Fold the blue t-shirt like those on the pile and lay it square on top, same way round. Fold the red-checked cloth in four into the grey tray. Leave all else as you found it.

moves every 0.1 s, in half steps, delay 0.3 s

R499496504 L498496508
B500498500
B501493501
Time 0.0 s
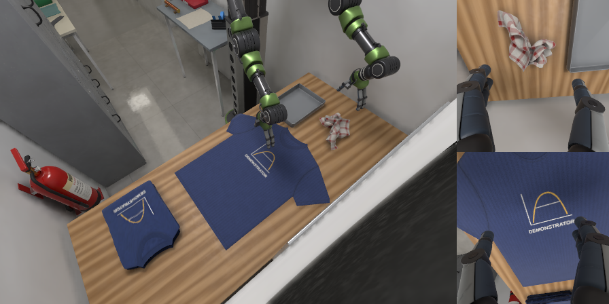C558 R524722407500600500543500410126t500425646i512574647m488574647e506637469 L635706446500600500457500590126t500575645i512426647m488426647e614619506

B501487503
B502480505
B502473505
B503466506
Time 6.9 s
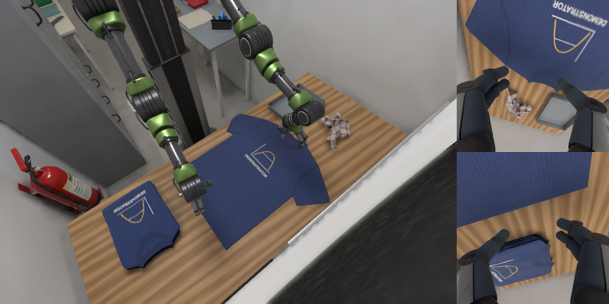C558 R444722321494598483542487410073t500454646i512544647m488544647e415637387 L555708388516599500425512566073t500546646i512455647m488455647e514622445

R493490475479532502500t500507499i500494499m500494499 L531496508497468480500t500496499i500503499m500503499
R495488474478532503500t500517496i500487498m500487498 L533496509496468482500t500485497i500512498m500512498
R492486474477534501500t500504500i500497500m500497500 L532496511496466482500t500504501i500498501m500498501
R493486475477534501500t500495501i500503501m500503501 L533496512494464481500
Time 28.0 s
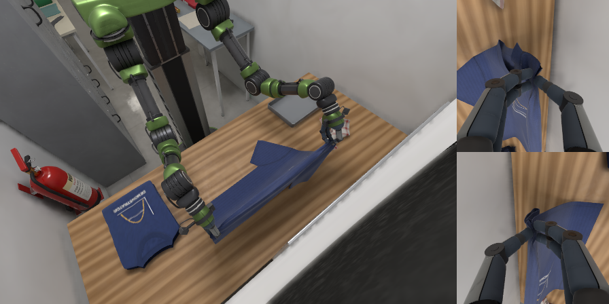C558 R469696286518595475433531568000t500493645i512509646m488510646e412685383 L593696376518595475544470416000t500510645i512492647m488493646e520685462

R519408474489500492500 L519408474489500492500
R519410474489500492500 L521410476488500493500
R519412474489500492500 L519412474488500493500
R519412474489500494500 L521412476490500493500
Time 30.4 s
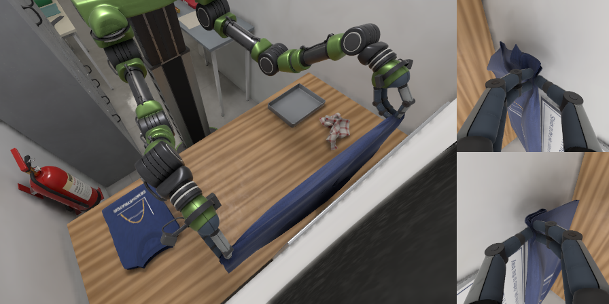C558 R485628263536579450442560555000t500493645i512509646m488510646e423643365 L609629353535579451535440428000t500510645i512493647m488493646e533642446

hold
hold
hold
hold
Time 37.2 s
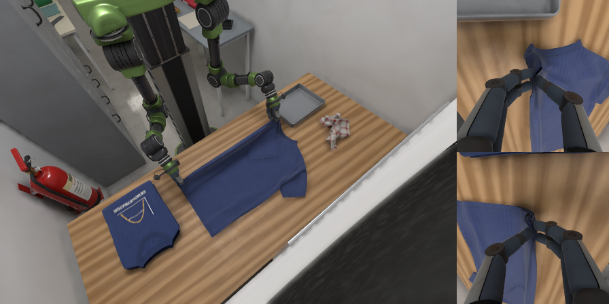C558 R418739355512598484432520571000t500493645i512509646m488511646e380717454 L543739446512598484546480414000t500510645i512492647m488493646e464717518

R471540539508500506500 L473540540509500504500
R473538537508500506500 L474538538509500504500
R474534535510500507500 L474534535508500506500
R475534534510500507500 L475532534508500506500
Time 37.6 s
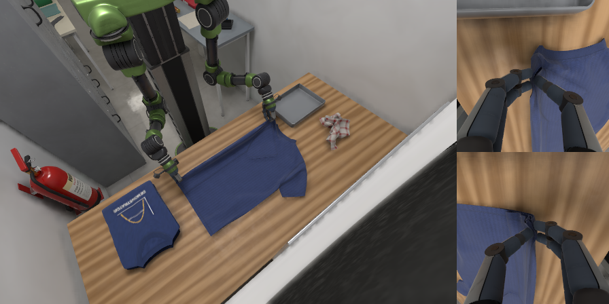C558 R413747362509599488432515571000t500493645i512509646m488511646e378716461 L538747452508599488547485413000t500510645i512492647m488493646e458716522

R476530532510500507500 L476530532508500506500
R477528531508500506500 L479528532510500507500
R480526527508500506500 L481526528508500506500
R486518519 L487518520
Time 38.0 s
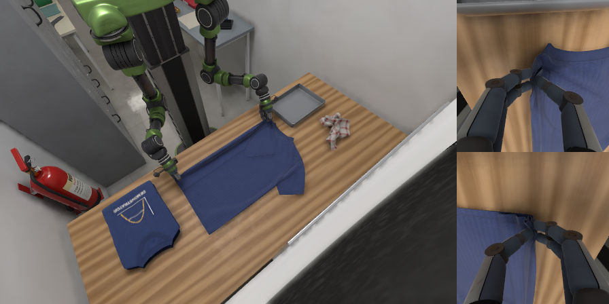C558 R409753367505600493431509572000t500493645i512509646m488511646e378715466 L534752458505600493547491412000t500510645i512492647m488493646e453715525

L492510511
L496502505
hold
hold
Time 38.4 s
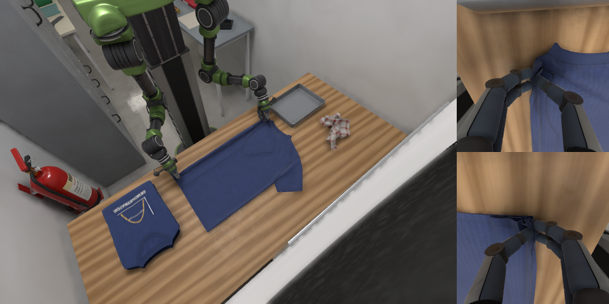C558 R406756371502600497431504572000t500494645i512509646m488511646e378715469 L531756462502600497547496412000t500510645i512492647m488493646e451714526

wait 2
Rt500526483i500480489m500478489 Lt500473483i500523487m500520488
Rt500511492i500492495m500490495 Lt500487492i500510494m500507495
Rt500487500i500512500m500510500 Lt500510499i500488499m500487500
Rt500474501i500522500m500521500 Lt500523501i500477500m500476501
Rt500472502i500524501m500524501 Lt500526502i500474501m500474501
Rt500482501i500515501m500516500 Lt500517501i500483500m500484500
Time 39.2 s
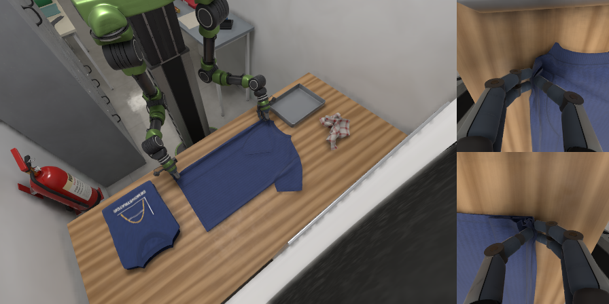C558 R406757371502600497431503572001t500493644i512510646m488511646e378715470 L531757462502600497547496412001t500510644i512491646m488492646e450714526

Rt500494500m500506500 Lt500506500i500494500m500494500
Ri500501500
hold
hold
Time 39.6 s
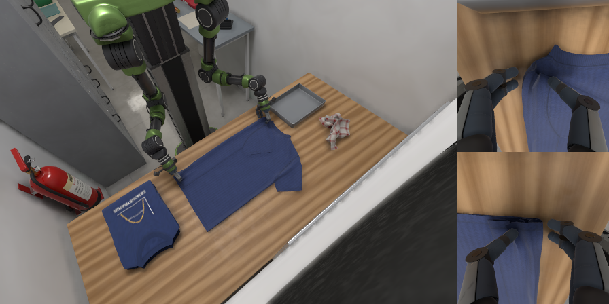C558 R406757371502600497431503572050t500466645i512532646m488533646e378715470 L531757462502600497547496412049t500534645i512467647m488468646e450714526

hold
hold
L500500500
R500500500
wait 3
R500484500 L500484500
R500468500500498500500 L500468500
R501450498 L500452497502500501500
R504440495 L501442496
R506434492502500501500 L503436492503500502500
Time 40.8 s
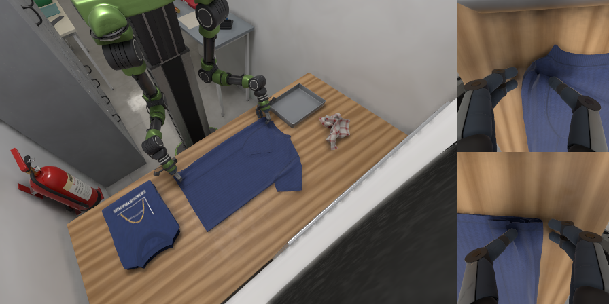C558 R406756371502600497431503572050t500466645i512533646m488533647e378715469 L531756462502600497547496412050t500534645i512467647m488467647e450714526

R508434489503500502500 L507434490503500502500
R510440487505500504500 L511440488505500504500
R510450487 L510450487
R506466492 L507466490503500502500
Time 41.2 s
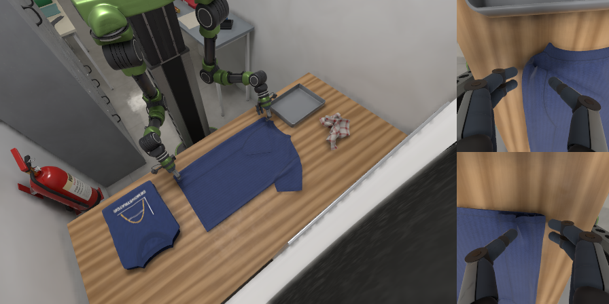C558 R406748371502600497430503572050t500466645i512533646m488533647e378715466 L532748461502600498547497412050t500534645i512467647m488467647e453715525

R502482497502500501500
hold
L499496502
hold
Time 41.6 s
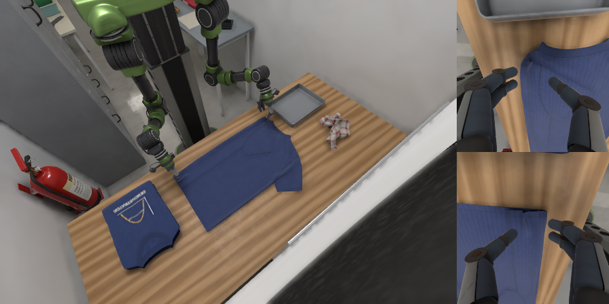C558 R408739368500600499430501572050t500466645i512533646m488533647e379717459 L533739459500600500547500412050t500534645i512467647m488467647e459717521

hold
B503497500
B510487498
B518474496
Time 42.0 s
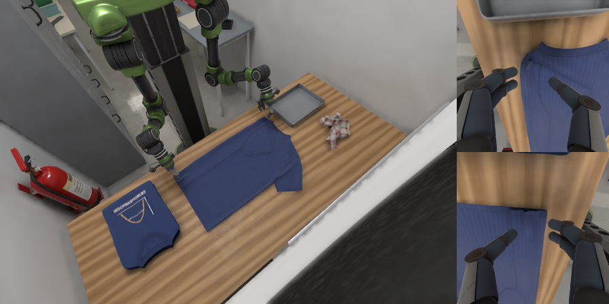C558 R408738368500600500430500572050t500466645i512533646m488533647e379717458 L533738459500600500547500412050t500534645i512467647m488467647e460717520

B522467496
B521469496
B514479497
hold
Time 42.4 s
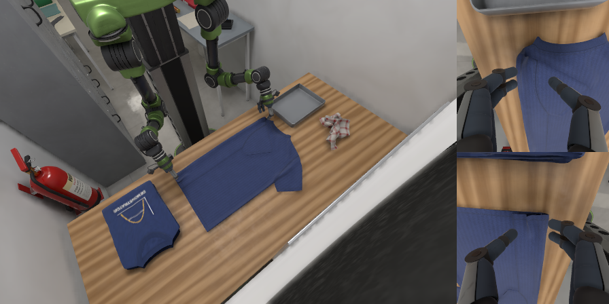C558 R406737363500600499431500572050t500466645i512533646m488533647e377717452 L532738453499600499547500412050t500534645i512467647m488467647e458717513

hold
hold
hold
hold
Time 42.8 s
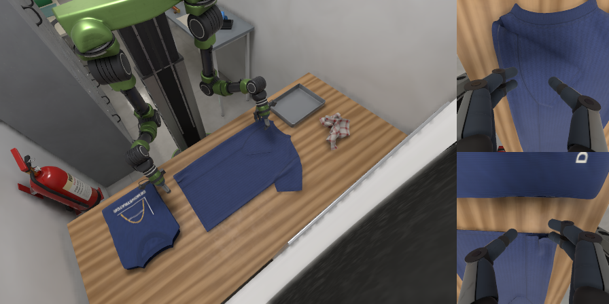C558 R399740349500600501431500573050t500466645i512533646m488533647e373717442 L526738438500600501546501411050t500534645i512467647m488467647e455717502

hold
hold
hold
hold
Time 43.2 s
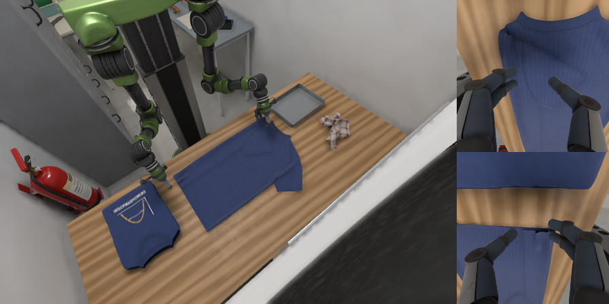C558 R401738353500600500431500573050t500466645i512533646m488533647e373717443 L528738442500600500546500411050t500534645i512467647m488467647e455717503

hold
hold
hold
hold
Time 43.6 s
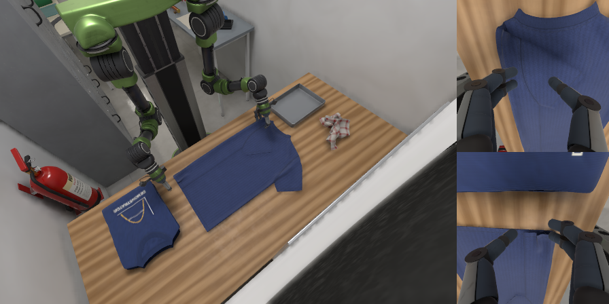C558 R401738352500600500431500573050t500466645i512533646m488533647e373717442 L527738441500600500546500411050t500534645i512467647m488467647e455717503

R510498493t500502500i500498500m500498500 L504498484t500498500i500503500m500503500
R523498485t500505500i500495500m500495500 L512498467t500495500i500505500m500505500
R535498476 L519500447500502500500i500505500m500505500
R542500469500498500500t500505500i500495500m500495500 L523500438t500495500i500505500m500505500
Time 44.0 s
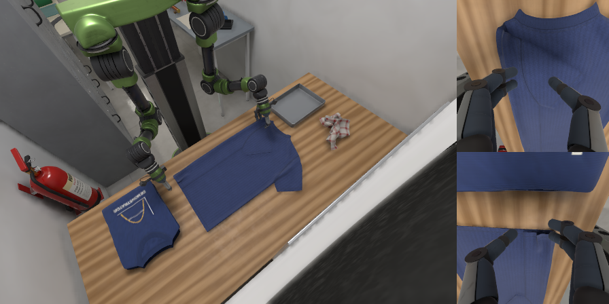C558 R401738352500600500431500573050t500466645i512533646m488533647e373717442 L527738441500600500546500411050t500534645i512467647m488467647e455717503

R546500464t500502500i500499500m500499500 L525500427t500498500i500501500m500501500
R550500462t500507498i500494499m500494499 L527498421498502499500t500492498i500506498m500506498
R552500459500498500500t500502500i500498500m500497500 L531498416t500497500i500502500m500502500
R556498457t500508498i500493499m500493499 L533498413498502499500t500493499i500506499m500506499
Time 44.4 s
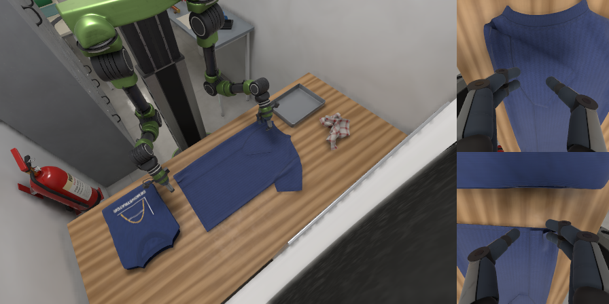C558 R405738348500600500431500573041t500471645i512528646m488529647e374717437 L530738434500600501545501411040t500530645i512473647m488472647e461717499

R558498453498496499500t500499501i500501500m500500501 L535500407500504500500t500501501i500499501m500499501
R561500450i500501500 L537500404
R562502448i500502501 L538500399
R562502448500498500500m500501500 L540500400498502499500m500499500
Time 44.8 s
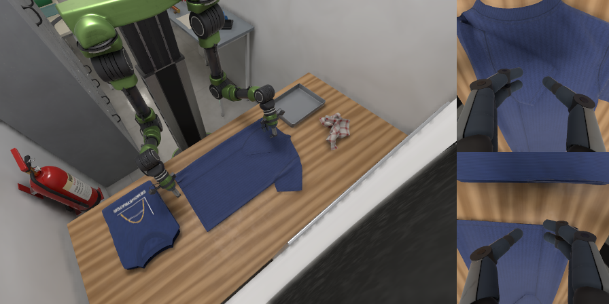C558 R414739341500600500430499572031t500476644i512524646m488524646e376717429 L535739420500600500544500410030t500524645i512477646m488476646e470717491

R560500447 L541500399t500501500
R560500447498498499500 L543500400498504499500
R559500446498498499500 L543500400
R557502448 L543500403498504499500
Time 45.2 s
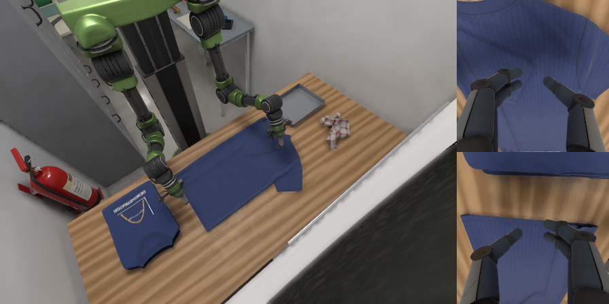C558 R424739333500600500429500571033t500474645i512525647m488525647e380716419 L541739404500600501543501410033t500525645i512475647m488475647e480715479

R556506447 L542504404
R553510447 L541506406
R551516450 L540514410
R548522451 L539520415
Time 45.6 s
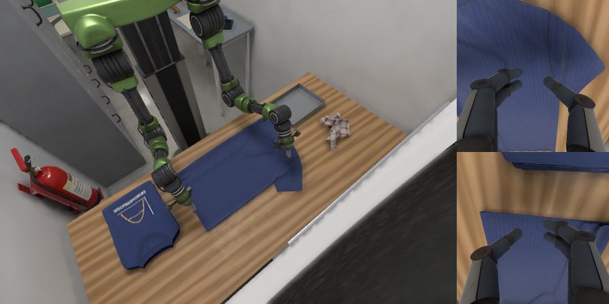C558 R434739324500600500429500570034t500474645i512525647m488525647e386714409 L548739387500600501541501409033t500526645i512475647m488475647e489709466

R544528456 L539526419
R542530456 L537530425
R538532461 L535532431
R534530463 L530532438
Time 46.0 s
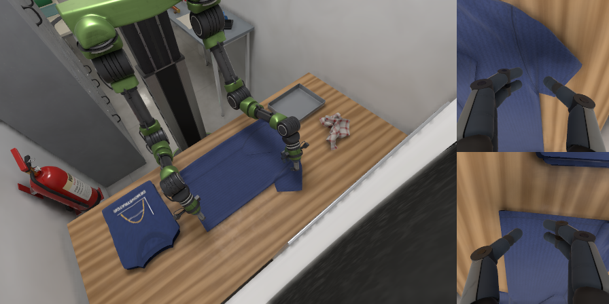C558 R443742315500600500428500570034t500474645i512525647m488525647e391711401 L555742372500600501541501409033t500526645i512475647m488475647e496702455

R531528468 L527530445
R524524473 L524526453
R516516482 L515516469
hold
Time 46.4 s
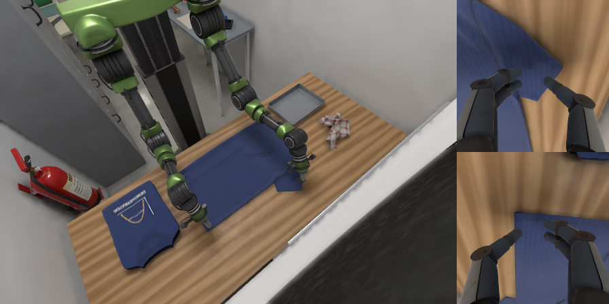C558 R449748308500600500429500570034t500474645i512525647m488525647e395708395 L561747359500600501541501409033t500526645i512475647m488475647e502693445

hold
R499498502500498500500
hold
hold
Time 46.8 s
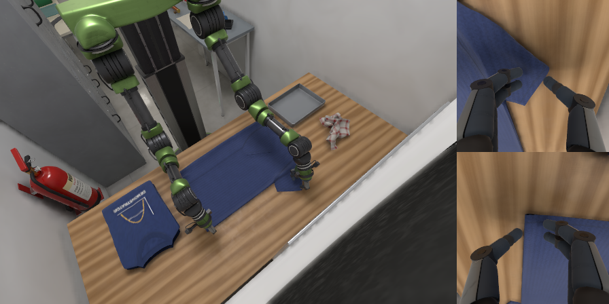C558 R453751304500600500429500570034t500474645i512525647m488525647e398706391 L565751353500600501541501409033t500526645i512475647m488475647e506686439

hold
R498506506 L499506504
R497514510 L499514504
R498524516 L500524507499500502500
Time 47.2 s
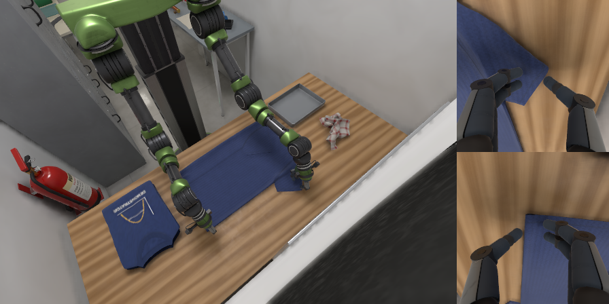C558 R453751304500600500428500569034t500474645i512525647m488525647e398705391 L565751353500600500541500409033t500526645i512475647m488475647e506686439

R497530518 L500528507
R497530518 L500530507
R497526515 L498526506
R497518510 L499516504
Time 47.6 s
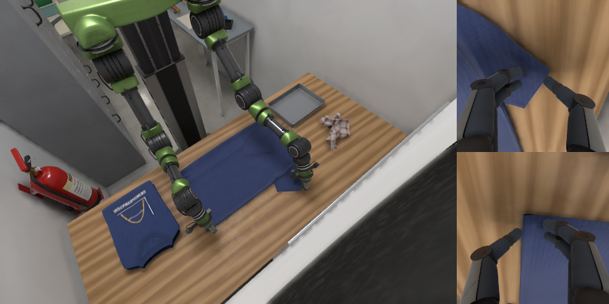C558 R453754305500600500428500569034t500474645i512525647m488525647e397706392 L565754353500600500541500409033t500526645i512475647m488475647e506685439

hold
R499502504
hold
hold
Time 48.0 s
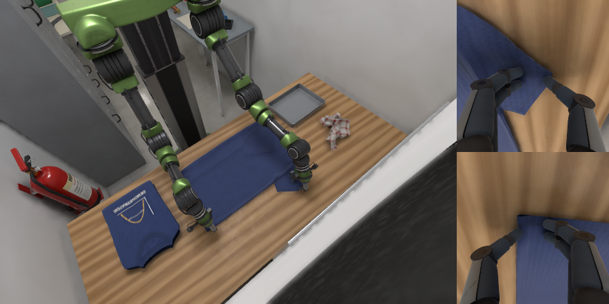C558 R452758307500600500428500569034t500474645i512525647m488525647e396707394 L565758354499600500541500409033t500526645i512475647m488475647e507685439

hold
L498498503
hold
R499500502 L498502503
R499504502 L498504503
R499508502 L499506502
R499510502 L499508502
R499510502 L499508502
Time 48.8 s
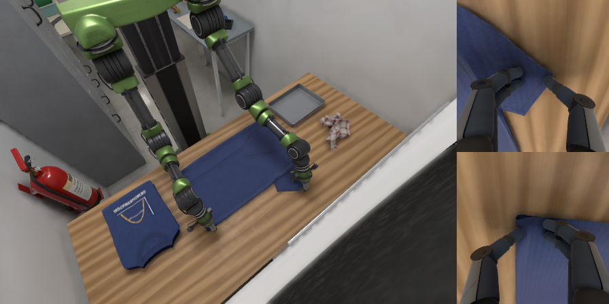C558 R452758307500600500428500569034t500474645i512525647m488525647e396708395 L565758354500600500541500409033t500526645i512475647m488475647e507685439

R499510502 L498508503
hold
hold
R499508502
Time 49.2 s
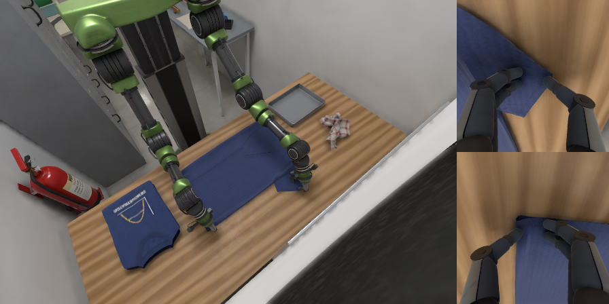C558 R452759307500600500428500569034t500474645i512525647m488525647e396707395 L565759354500600500541500409033t500526645i512475647m488475647e508684438

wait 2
R498508503t500504500i500496500m500496500 Lt500496500i500504500m500505500
R496508505 L496506505
R495506506t500505500i500495500m500496500 L494506508t500496500i500504500
R494506508t500504500i500496500m500496500 L493506510t500496500i500504500m500505500
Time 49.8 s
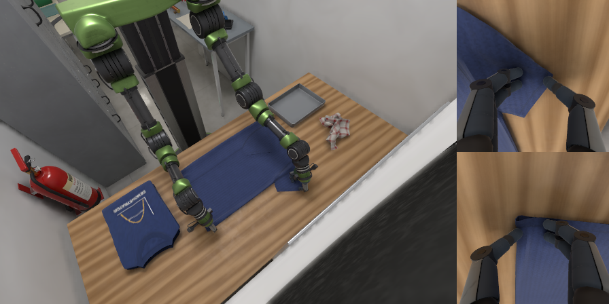C558 R452759307500600500428500569034t500474645i512525646m488525646e397707394 L565759354500600500541500409033t500526645i512475646m488475646e508684438

R494506508t500504500i500496500m500496500 L495506511t500496500i500504500m500505500
R494506508t500504500i500496500m500496500 L495506511t500496500i500504500m500505500
R493506507t500504500m500496500 L495506511t500496501m500505500
R491508509t500504501i500497501m500496501 L495506511t500496501i500503501m500505500
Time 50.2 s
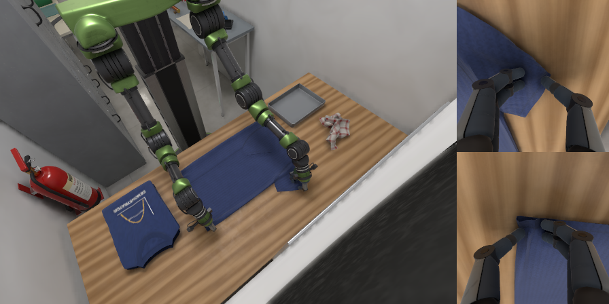C558 R452759308500600500428500569025t500479645i512521646m488521646e396708395 L565759354500600500541500409025t500521645i512479646m488480646e507685439

Rt500504500i500497501 L495508511t500496500i500503501m500505500
R493508510t500505500i500497501m500496501 L493508513t500495500i500504501m500505500
R493508510t500506500i500496500m500495500 L493508513t500495500i500504501m500505500
R493508510t500505500i500496500m500495500 L493508513t500495500i500504500m500506500
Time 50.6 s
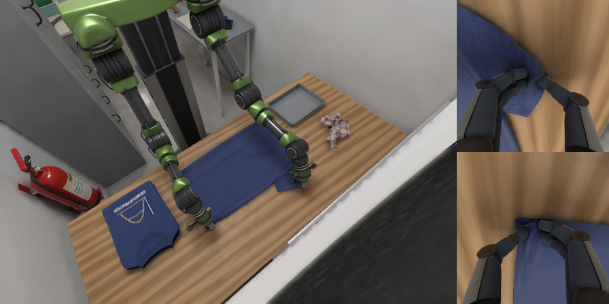C558 R451759309500600500428500569017t500483645i512517646m488517646e395708396 L564759355500600499541499409016t500517646i512483646m488485647e506687440

R494508508t500506499i500496500m500495500 Lt500495500i500504500m500506500
Rt500506499i500496500m500495500 Lt500495500i500504500m500506500
Rt500500499i500496500m500495500 Lt500500499i500504500m500507499
R498506503t500499500i500496500m500496500 L495508506t500500499i500505500m500507499
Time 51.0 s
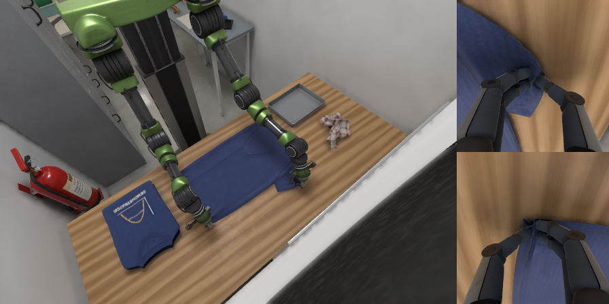C558 R450759310500600500428500569007t500488646i512512646m488512646e395709397 L564759357500600499541499409005t500512646i512489646m488491647e505688441

Rt500499500m500495500 L496508505i500505500
Ri500496500m500495500 Lt500499500i500505500
Ri500496500m500495500 Lt500499500i500506500
Ri500496500m500499500 Li500501499
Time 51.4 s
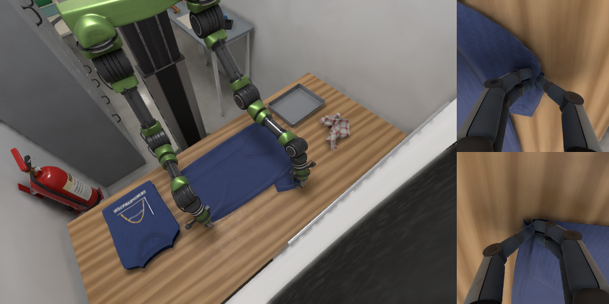C558 R450759310500600500428500569001t500489645i512508646m488508646e394709397 L563759357500600499541499409002t500512646i512491647m488495648e505689442

Ri500495500 Lt500487494i500509495m500512494
Ri500495500m500501500 Lt500476487i500517490m500520489
Rt500507497i500495498m500495498 Lt500470482i500523487m500525485
Rt500519491i500487493m500485493
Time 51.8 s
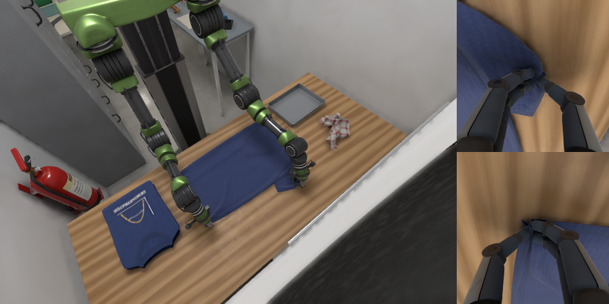C558 R450759310500600500428500569000t500488646i512506647m488505647e394709397 L563759357500600500541500409001t500513646i512494647m488496648e505689442

Rt500528483i500480488m500478488
Rt500530482i500478487m500477487
hold
Rt500527484
hold
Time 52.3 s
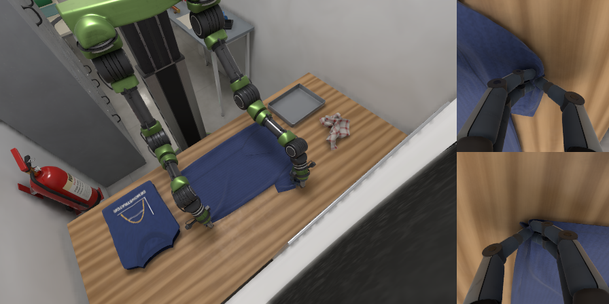C558 R450759310500600500428500569000t500490645i512504646m488504646e394709397 L563759357500600499541500409000t500510644i512496645m488498647e505689442

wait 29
R499502502 L496494505
R498498503498502499500 L496480505
R496494502 L497468508
R495490504 L496456509t500473484
R494486505498500499500 L492450511498500499500
R495484506 L489448515
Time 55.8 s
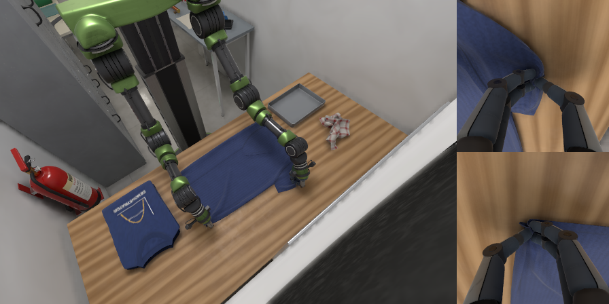C558 R450759310500600500428500570000t500491644i512503645m488503646e394709398 L563758357500600500541500409000t500510644i512497645m488498647e505690442

R495484506497500498500 L487446518
R495482506497500498500 L486444519
R494482508495500496500 L481442526498500499500
R492482511495500496500 L477442532
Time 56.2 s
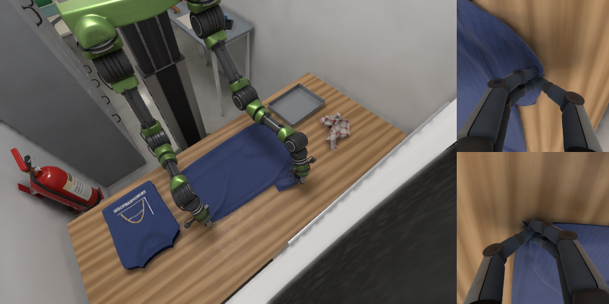C558 R449757311501600499428501570000t500492644i512503645m488503646e394710399 L562750359500600499541499409000t500510644i512497645m488498647e503693445

R489482515494500495500 L472442539498500499500
R488480516494500495500 L468442544498500499500
R488480516493500493500 L464444550498500499500
R487482518491500491500 L460446555497500498500
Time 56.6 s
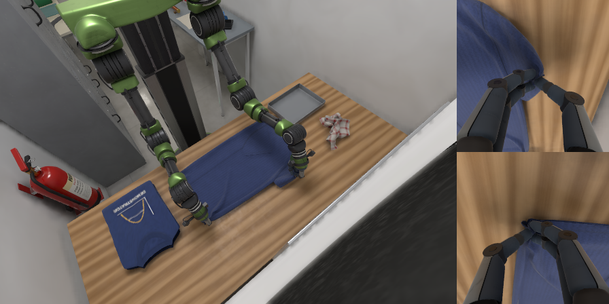C558 R448755312503600496428504570000t500492644i512503645m488503646e392711401 L559741363501600498541498409000t500510644i512497645m488498647e500697448

R484484518490500493500 L457452560497500498500
R482484522489500492500 L453456565497500498500
R484484523489500492500 L450462570497500498500
R482486524487500491500 L447468573497500498500
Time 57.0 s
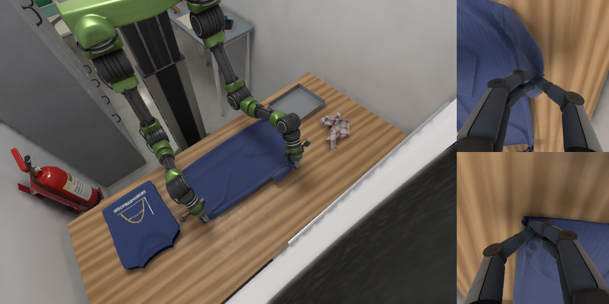C558 R447752314507599492429510569000t500492644i512503645m488503646e390713405 L553732371502600496541496409000t500510644i512497645m488498647e496702454

R481490526487500491500 L445476576497500498500
R481492526487500491500 L444482578497500498500
R481494526487500491500 L443490579497500498500
R480496525487500491500 L443498579497500498500
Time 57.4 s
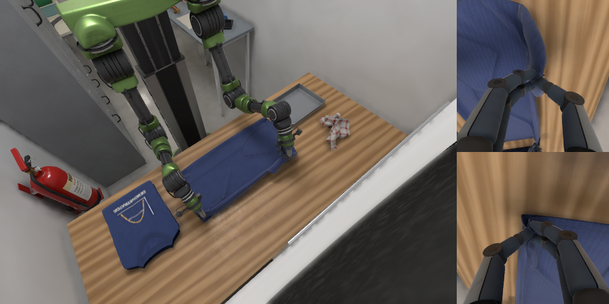C558 R444749317511598485429518568000t500492644i512503645m488503646e386715412 L545726382504600494541493409000t500510644i512497645m488498647e490708463

R480498525487500491500 L444506578497500498500
R480500525487500491500 L445510576497500498500
R482500524487500491500 L446518575497500498500
R482504524489500492500 L449524571497500498500
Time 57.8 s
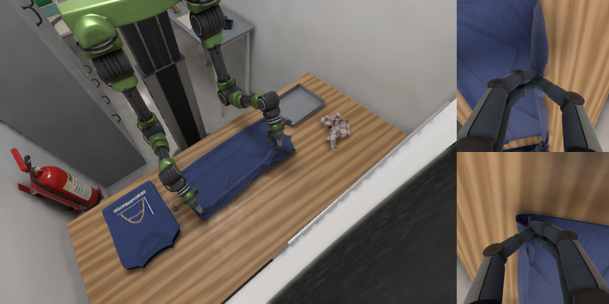C558 R441749321516596478430527567000t500492644i512503645m488503646e381717420 L536725395506599492540490409000t500510644i512497645m488498647e482713474

R484506523489500492500 L452532566498502496500
R485508521489500492500 L456538562498502496500
R487508518490500493500 L459542557497500498500
R486510517492502494500 L463546552
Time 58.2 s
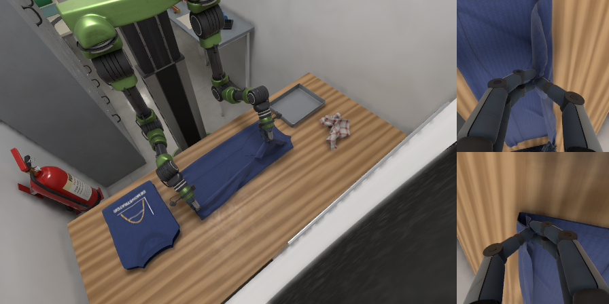C558 R438749325521593471432535564000t500492644i512503645m488503646e377717428 L528728406507599490540488409000t500510644i512497645m488498647e472717486

R488512513494502495500 L467550545498500499500
R488512513494500495500 L472552539498500499500
R492512511494500495500 L477552532
R493514510495500496500 L482552529498500499500
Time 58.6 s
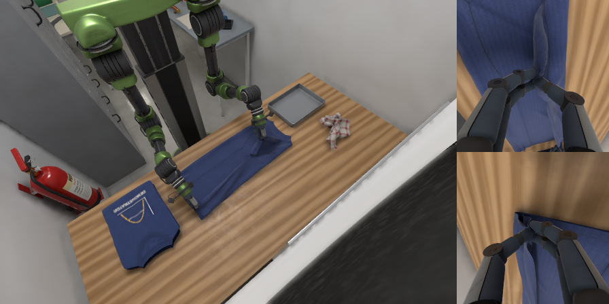C558 R436751328525591466434541563000t500492644i512503645m488503646e374717434 L521735415509599488540486409000t500510644i512497645m488498647e462717499

R495514506 L486552522
R495514506497500498500 L487550518498500499500
R496512505 L489548515
R496512505 L492546511
